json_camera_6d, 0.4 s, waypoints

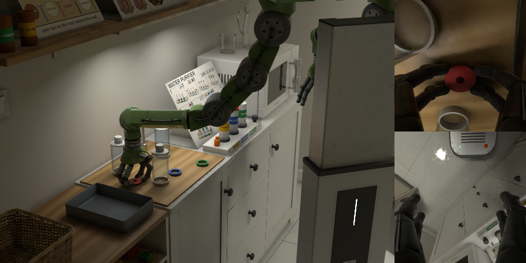R 477 -127 2211, 1 93 38, -96 11 -25, 126, tips 18 -74 147, 18 74 147, -18 74 147, -18 -74 147. L -227 189 2041, 1 93 38, -67 28 -68, 35, tips 18 27 130, 18 -25 131, -18 -24 130, -18 24 131. Base. Camera 1749, -1 -93 -38
{"right": {"position": [0.477, -0.127, 2.211], "rotation": [0.269, 0.360, -0.893, -0.963, 0.107, -0.247], "gripper": 0.126, "thumb": [0.018, -0.074, 0.147], "index": [0.018, 0.074, 0.147], "middle": [-0.018, 0.074, 0.147], "ring": [-0.018, -0.074, 0.147]}, "left": {"position": [-0.227, 0.189, 2.041], "rotation": [0.738, 0.252, -0.626, -0.674, 0.282, -0.682], "gripper": 0.035, "thumb": [0.018, 0.027, 0.130], "index": [0.018, -0.025, 0.131], "middle": [-0.018, -0.024, 0.130], "ring": [-0.018, 0.024, 0.131]}, "base": [0.000, 0.000, 0.000]}

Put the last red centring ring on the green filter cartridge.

{"right": {"position": [0.477, -0.127, 2.211], "rotation": [0.269, 0.360, -0.893, -0.963, 0.106, -0.248], "gripper": 0.126, "thumb": [0.018, -0.074, 0.147], "index": [0.018, 0.074, 0.147], "middle": [-0.018, 0.074, 0.147], "ring": [-0.018, -0.074, 0.147]}, "left": {"position": [-0.227, 0.170, 2.034], "rotation": [0.738, 0.252, -0.626, -0.675, 0.282, -0.682], "gripper": 0.019, "thumb": [0.018, 0.019, 0.127], "index": [0.018, -0.011, 0.124], "middle": [-0.018, -0.011, 0.125], "ring": [-0.018, 0.011, 0.125]}, "base": [0.000, 0.000, 0.000]}
